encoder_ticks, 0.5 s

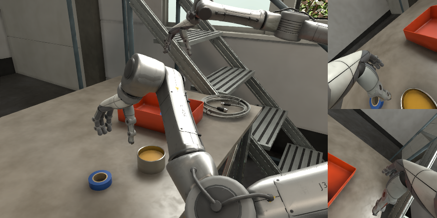R joints 90 43 -68 57 72 -69 35, 883 -249 240, 0 0 -100, 100 0 0, 104, tips 9 -10 133, 25 112 135, 7 113 135, -11 113 131. L joints 52 41 -31 94 39 -87 40, 767 267 103, 1 0 -100, -100 0 -1, 83, tips 10 -1 134, 25 -100 136, 7 -100 135, -12 -100 132. Torso joints 527. Camera 310 720 470, 50 -76 -42, -83 -56 0
3074,2538,1275,2700,2868,1268,2450,104,9,-10,133,25,112,135,7,113,135,-11,113,131,2642,2519,1700,3122,2494,1058,2508,83,10,-1,134,25,-100,136,7,-100,135,-12,-100,132,527

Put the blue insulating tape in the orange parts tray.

3074,2538,1275,2699,2868,1269,2450,104,9,-10,133,25,112,135,7,113,135,-11,113,131,2548,2598,1757,3124,2534,1131,2429,84,11,-1,134,25,-100,136,7,-100,135,-12,-101,132,527
